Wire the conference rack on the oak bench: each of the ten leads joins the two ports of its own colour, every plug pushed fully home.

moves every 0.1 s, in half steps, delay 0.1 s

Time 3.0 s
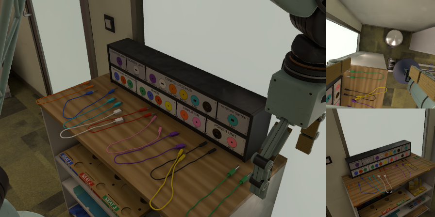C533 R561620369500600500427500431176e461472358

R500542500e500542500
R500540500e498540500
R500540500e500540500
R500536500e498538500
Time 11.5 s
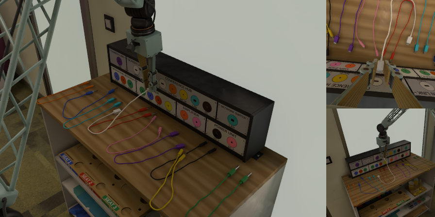C533 R485658534507599508434499575020e437513436

R515500511
R502502504
hold
hold
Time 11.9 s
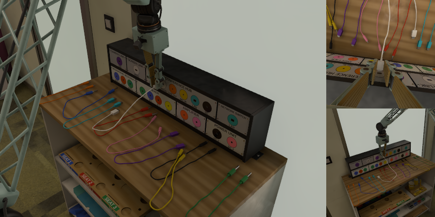C533 R490657536509599507432501573020e439514437

R500500500
hold
R502500502
R505500506
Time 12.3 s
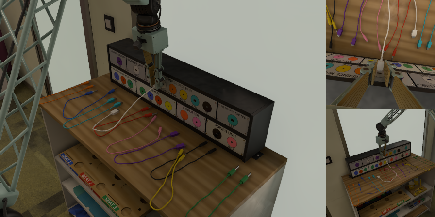C533 R490657537509599508432501573020e439514437

R507500507
R507500507
R511498509
R515500515504500498500
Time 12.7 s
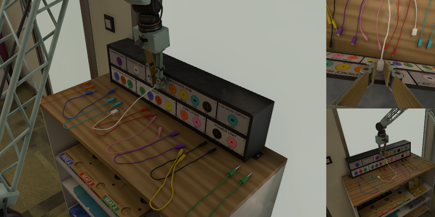C533 R491657538509599507432501573020e439515438

R520500518
R524500524505498493500
R524500524
R518500520507500493500
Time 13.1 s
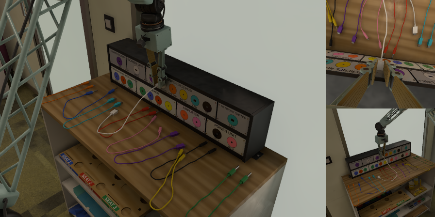C533 R492657539508600506432501573020e441517440

R509500511508500495500
R498500500504500500500
R496500498502500500500
R498500498
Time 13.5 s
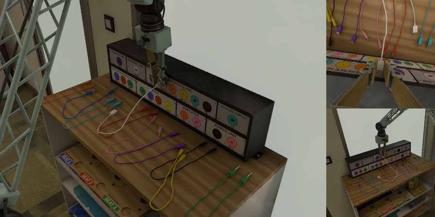C533 R492657539508599508432500573020e441516439

hold
hold
R498500498500500500510
hold
